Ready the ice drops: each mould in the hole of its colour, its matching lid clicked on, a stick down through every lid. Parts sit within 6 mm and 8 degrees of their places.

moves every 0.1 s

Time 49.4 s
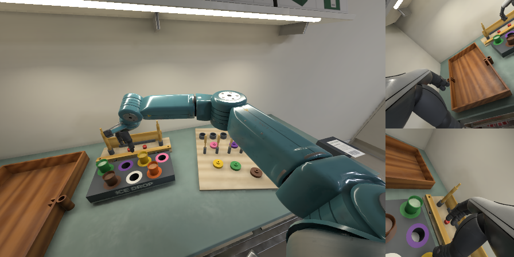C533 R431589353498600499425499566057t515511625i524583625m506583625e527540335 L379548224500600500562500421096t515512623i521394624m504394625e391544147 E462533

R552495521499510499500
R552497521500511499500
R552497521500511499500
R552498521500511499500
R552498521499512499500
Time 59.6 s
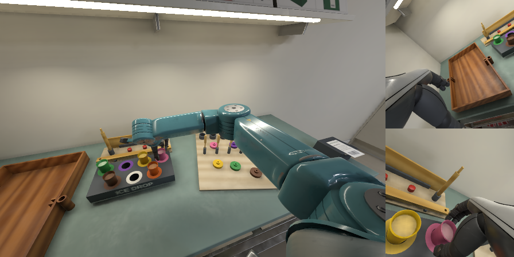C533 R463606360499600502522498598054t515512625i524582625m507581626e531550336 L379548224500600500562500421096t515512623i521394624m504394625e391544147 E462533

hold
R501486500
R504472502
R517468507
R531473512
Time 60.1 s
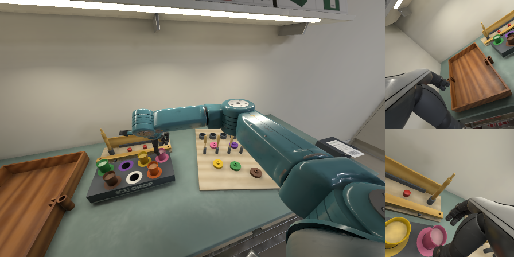C533 R466597361499600503522498598056t515511625i524582625m507582626e534546337 L379548224500600500562500421096t515512623i521394624m504394625e391544147 E462533

R543479518500501500500
R549485520
R551490521499501500500
R551492521499501500500
R552494521500502500500
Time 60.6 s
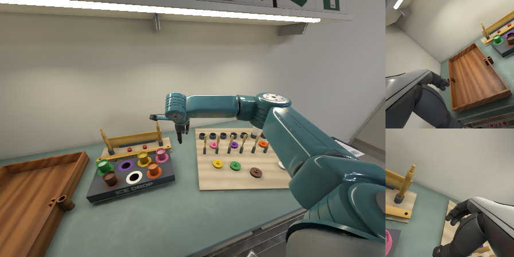C533 R491589372498600502523498597056t515511625i524582625m507582626e559543338 L379548224500600500562500421096t515512623i521394624m504394625e391544147 E462533

R553495521500502499500
R552496522499502499500
R552497522
R553498522500502500500
R553499522500502500500
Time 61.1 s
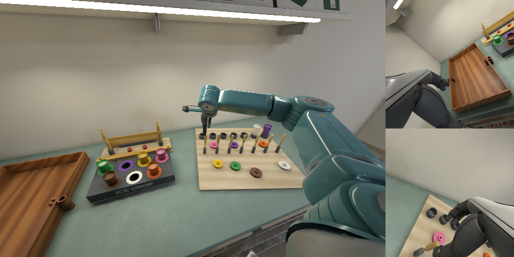C533 R516587382499600501526499597056t515511625i524582625m507582626e581543331 L379548224500600500562500421096t515512623i521394624m504394625e391544147 E462533

R552499521500502500500
R552499521500502499500
R553500522500502499500
R553500522500502500500
R552501521500502500500
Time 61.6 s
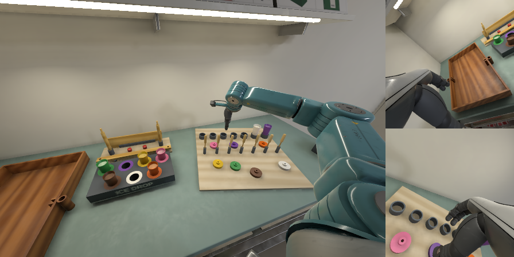C533 R547587395500600501530500596056t515511625i524582625m507582626e596544323 L379548224500600500562500421096t515512623i521394624m504394625e391544147 E462533

R552501521500502500500
R552502521500502500500
R553503522500502499500
R552505522500502499500
R551507521
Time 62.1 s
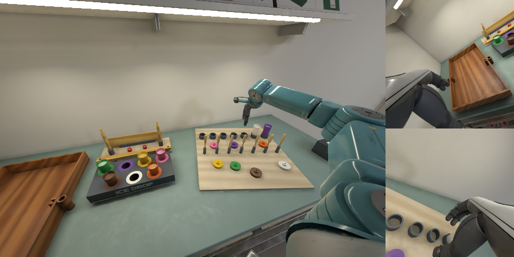C533 R575588406500600500533500594056t515511625i524582625m507582626e601545318 L379548224500600500562500421096t515512623i521394624m504394625e391544147 E462533

R551510520501501500500
R549513519501501500500
R537517515
R523519511
R511513505
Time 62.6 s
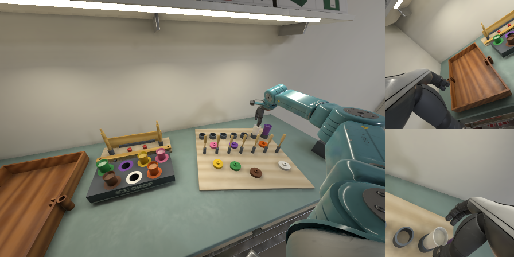C533 R597596415500600500534500594056t515511625i524582625m507582626e599546320 L379548224500600500562500421096t515512623i521394624m504394625e391544147 E462533

hold
R500501500
hold
Rt500504500i500497500m500497500
R499506500t500506500i500495500m500495500
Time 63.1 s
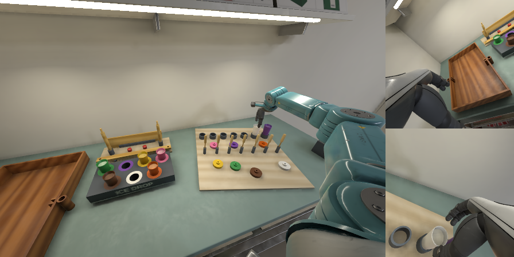C533 R598597416500600500534500594055t515512625i524582625m507582626e599546320 L379548224500600500562500421096t515512623i521394624m504394625e391544147 E462533

R499512500i500495500m500495500
R500515501t500505500i500495500m500494500
R500515500t500504500i500495500m500494500
R500513500t500504500i500495500m500494500
R500511500t500505500i500495500m500494500
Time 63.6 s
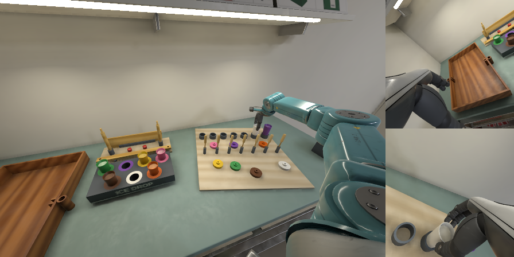C533 R597604416500600500534500594039t515519625i524573625m507572626e598548320 L379548224500600500562500421096t515512623i521394624m504394625e391544147 E462533

R500506500t500505500i500495500m500494500
Rt500500499i500495500m500494500
R501501500i500495500m500500499
Rt500503499i500499500m500498499
Rt500510499i499499500m500497499
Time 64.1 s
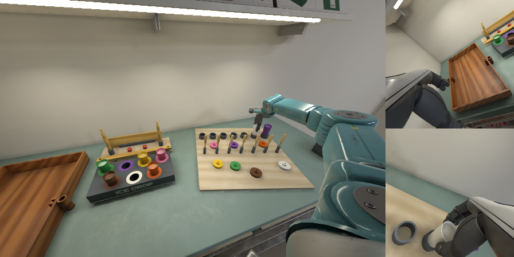C533 R597606416500600500534500594034t515519624i524568626m507569625e598548321 L379548224500600500562500421096t515512623i521394624m504394625e391544147 E462533

Rt501514498i499497499m500494499
Rt501512498
R500500500
R500498500
R500489500m499494498
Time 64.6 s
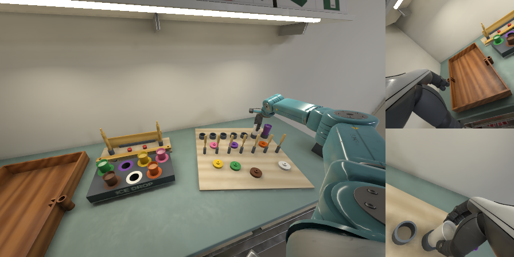C533 R597605416500600500534500594032t516522624i524569626m507569626e598548320 L379548224500600500562500421096t515512623i521394624m504394625e391544147 E462533

R500477500
R497468499
R492464498
R478463494499499500500t500512498i499494498m500493497
R466465490499497500500t500513497m500492497
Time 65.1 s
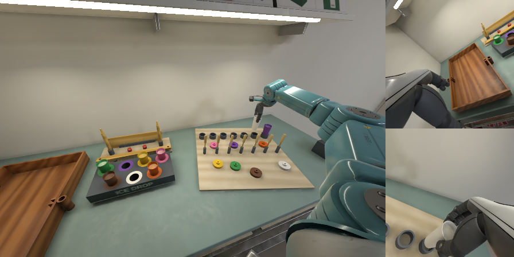C533 R591588414500600500533500594031t516522624i523568625m506568625e599545320 L379548224500600500562500421096t515512623i521394624m504394625e391544147 E462533

R456472487500496500500t500514497
R451480486500496500500
R447488485500495500500
R446492485500495500500
R446496484499494500500
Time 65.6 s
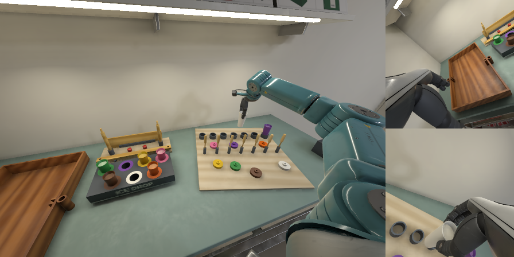C533 R565580406500600501525499597031t515522624i523568625m506568625e598544320 L379548224500600500562500421096t515512623i521394624m504394625e391544147 E462533

R445499484499494500500
R446500484499494500500
R447501483500493501500e486496511
R447501482500493501500
R447500481500493500500
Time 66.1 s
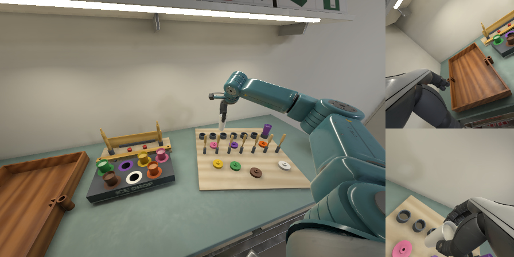C533 R539580398500600501514499599031t515522624i523568625m506568625e591543326 L379548224500600500562500421096t515512623i521394624m504394625e391544147 E462533

R447501479499493500500
R448501478499492501500
R450501476500492500500
R450500475500493500500
R450500474499493500500
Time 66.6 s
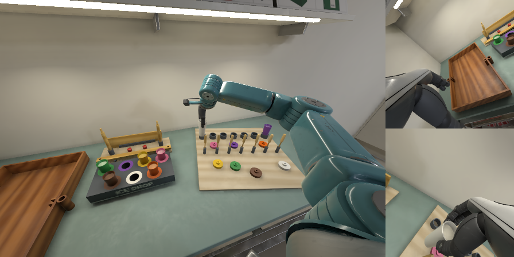C533 R509580384500600500499500600031t515522624i523568625m506568625e578543333 L379548224500600500562500421096t515512623i521394624m504394625e391544147 E462533

R451501473499492500500
R452501471500492501500
R453500470500493501500
R454500469500493500500
R454501467500493500500e463496506
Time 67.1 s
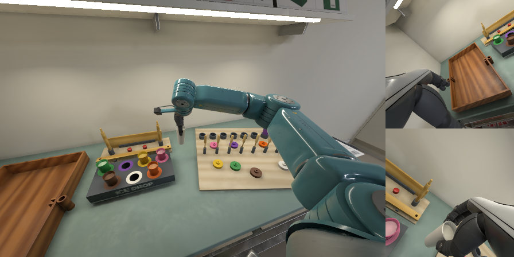C533 R484581368500600500486500599031t515522624i523568625m506568625e562544337 L379548224500600500562500421096t515512623i521394624m504394625e391544147 E462533

R455501466500494500500e463495504
R456501466500494500500
R456501465500494501500
R456503465499494500500
R456505465499495500500
